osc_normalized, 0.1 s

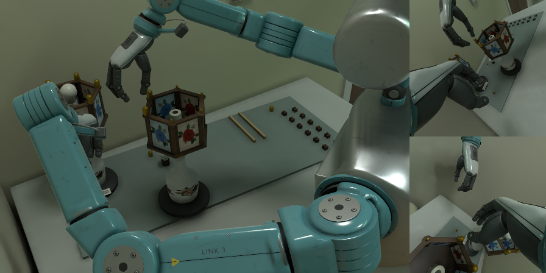R 612 28 399, -4 3 -100, 52 86 0, 28, tips 15 25 124, 24 69 125, 7 69 125. L 579 220 355, 0 0 -100, -50 87 0, 34, tips 15 -22 124, 24 -71 125, 7 -71 125. Base. Camera 2 682 927, 43 -67 -60, -86 -51 -5

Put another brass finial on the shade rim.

[0.009, -0.108, 0.009, 0.001, -0.002, -0.062, 0.37, 0.000, 0.000, 0.000, 0.000, 0.000, 0.000, 0.000, 0.000, 0.000, 0.000, 0.000, 0.000, 0.000, 0.000, 0.000, 0.29, 0.000, 0.000, 0.000, 0.000, 0.000, 0.000, 0.000, 0.000, 0.000, 0.000, 0.000, 0.000]
